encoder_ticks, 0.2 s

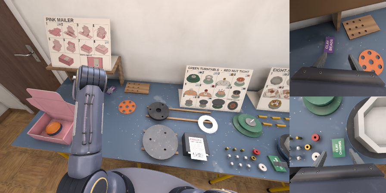R joints -81 -46 -124 81 -39 47 -48, 328 -649 58, 34 3 -94, 10 -100 0, 74. L joints -2 57 -54 74 -105 -50 85, 640 400 95, 53 -20 -82, -35 -94 0, 71. Torso joints 529. Base. Head 10 48. Camera 50 12 741, 66 12 -74, 17 -98 0
1127,1527,641,2975,1601,2578,1496,74,2029,2698,1434,2888,854,1481,3017,71,529,0,0,2048,2162,2594

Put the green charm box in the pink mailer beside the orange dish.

1128,1527,641,2975,1601,2578,1496,74,2107,2790,1443,2716,852,1455,3090,71,529,0,0,2048,2161,2594
